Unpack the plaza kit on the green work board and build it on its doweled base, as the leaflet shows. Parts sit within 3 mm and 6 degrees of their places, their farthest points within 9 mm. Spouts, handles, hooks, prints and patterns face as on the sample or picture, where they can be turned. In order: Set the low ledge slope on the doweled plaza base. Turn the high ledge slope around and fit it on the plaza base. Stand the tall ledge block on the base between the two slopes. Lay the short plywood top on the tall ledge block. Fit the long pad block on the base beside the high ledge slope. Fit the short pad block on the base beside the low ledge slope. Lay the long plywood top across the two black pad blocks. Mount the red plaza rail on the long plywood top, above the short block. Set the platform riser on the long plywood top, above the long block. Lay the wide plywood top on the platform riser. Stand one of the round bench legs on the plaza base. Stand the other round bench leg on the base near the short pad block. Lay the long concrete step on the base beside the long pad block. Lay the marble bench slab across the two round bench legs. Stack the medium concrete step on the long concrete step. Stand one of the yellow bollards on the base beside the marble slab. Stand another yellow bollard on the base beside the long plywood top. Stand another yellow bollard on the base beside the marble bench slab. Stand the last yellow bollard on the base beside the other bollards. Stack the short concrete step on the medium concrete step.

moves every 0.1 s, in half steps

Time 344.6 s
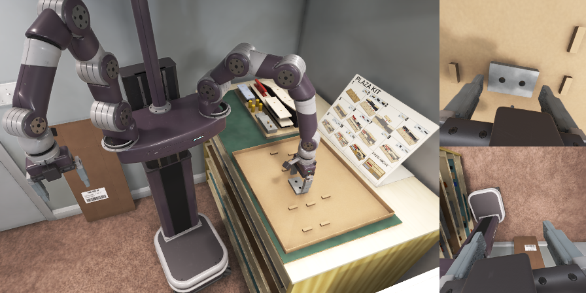C542 R391646371500600501412501452094e405546423 L580719437501600500525500403091e553598450

hold
hold
hold
hold
hold
L499498504
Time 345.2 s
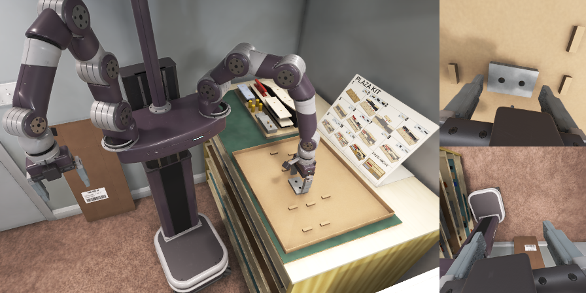C542 R391646371500600501412501452094e405546423 L580719437501600500525499403091e553598450

hold
hold
hold
L498510502500500502500
L496522501
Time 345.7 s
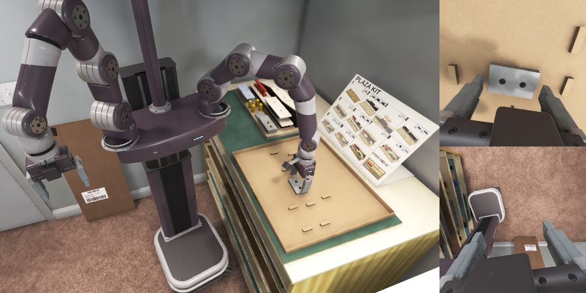C542 R391646371500600501412501452094e405546423 L580720438500600500525500403091e553599450

L498528500
L498526500
L498518502
L498510502
L498504502
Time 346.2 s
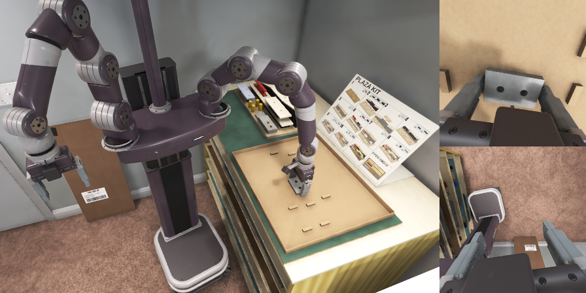C542 R391646371500600501412501452094e405546423 L580726437500600500525500403091e555604449

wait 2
L498498502500500500460
L498498502500500500460
L498498502500500500460
L498498502500500500490
L498498502500500500490
L498498500500500500490
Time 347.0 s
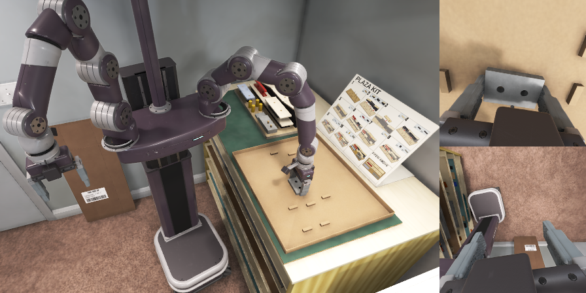C542 R391646371500600501412501452094e405546423 L579726437500600500525500403083e555604449

hold
L500498502
hold
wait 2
L498484502
L497470508
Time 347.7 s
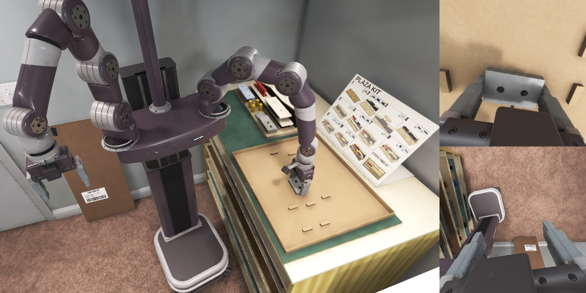C542 R391646371500600501412501452094e405546423 L580725438500600500525500403083e555603450

L498458528
L497454552
L497462582
L496474604
L495482614500498498500
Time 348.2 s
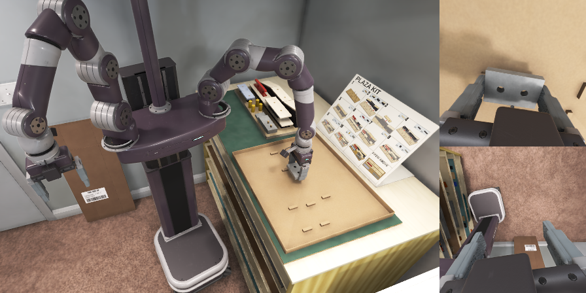C542 R391646371500600501412501452094e405546423 L579716454500600499525499403083e554594461

L495482616
L491482618
L487482617
L483482615
L479482614502498500500
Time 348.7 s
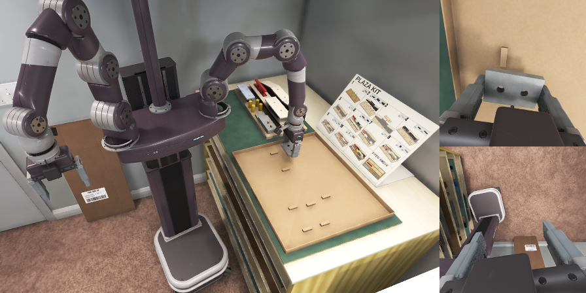C542 R391646371500600501412501452094e405546423 L577711484502600499526498403083e553589483

L475482614
L471480613
L470480609
L468484607
L464488608502498500500
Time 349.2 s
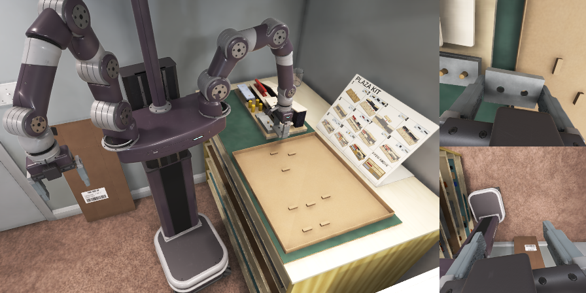C542 R391646371500600501412501452094e405546423 L570707513502600499526499404083e545585503

L460494606
L464498592
L468500574
L480508548502500502500
L491514523
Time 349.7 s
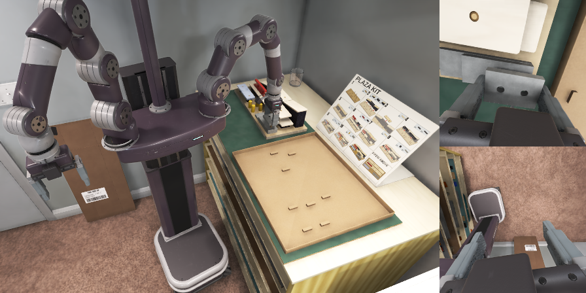C542 R391646372500600501412501452094e405546423 L562707535501600499527499404083e539587517

L497512506
hold
L498498498
hold
hold
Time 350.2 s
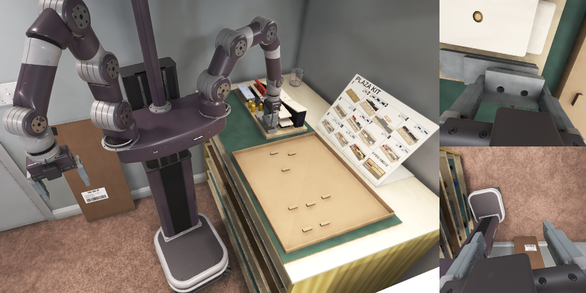C542 R391646371500600501412501452094e405546423 L562709536500600500527500404083e539588518

hold
hold
L499498496
hold
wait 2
L500500500
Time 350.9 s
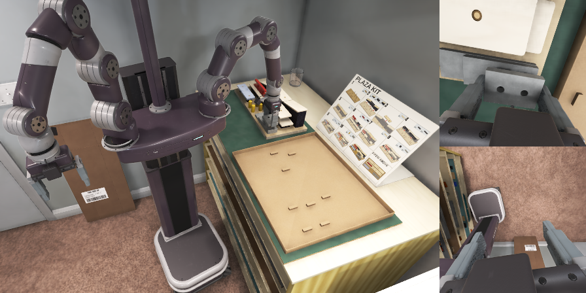C542 R391646371500600501412501452094e405546423 L562709536500600500527500404083e539588518

L500504500502498500500
L500506500
L500508498
L500508498
L498508498
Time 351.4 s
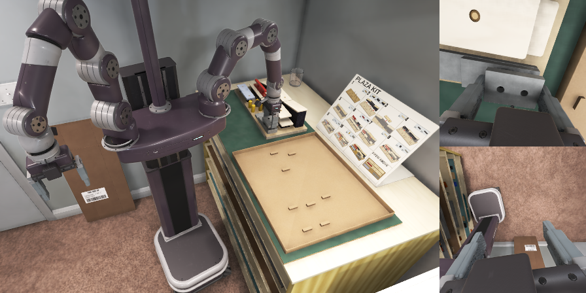C542 R391646371500600501412501452094e405546423 L562712536500600501528500404083e540590518

L498508500
L498508500
L500508498
L500510498
L498510498
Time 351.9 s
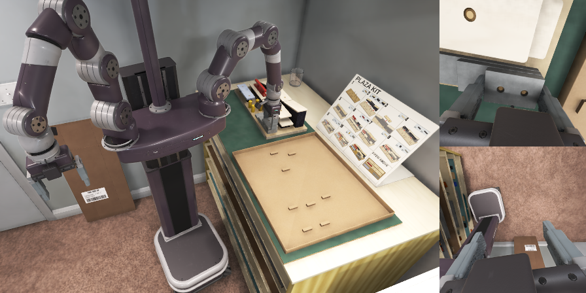C542 R391646371500600501412501452094e405546423 L562715536500600501528500404083e541593519

L498508500
L498508500
L498512498
L498510498
L498506498
